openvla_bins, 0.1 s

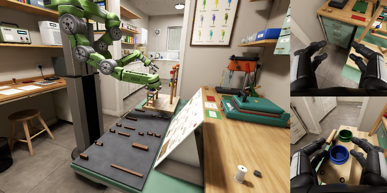R 65 -82 1100, 4 8 100, 100 4 -4, 62, tips 18 -39 147, 18 39 146, -18 39 147, -18 -38 146. L 119 -293 1406, 81 55 21, 2 33 -94, 60, tips 18 38 147, 18 -38 147, -18 -38 146, -18 38 147. Base. Camera 462, 3 -94 -33

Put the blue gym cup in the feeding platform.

128 123 126 128 128 128 169 128 125 128 128 131 128 128 132 128 128 125 128 128 128 128 128 128 128 122 128 128 128 128 128 128 128 128 128 128 128 128 128 128 128
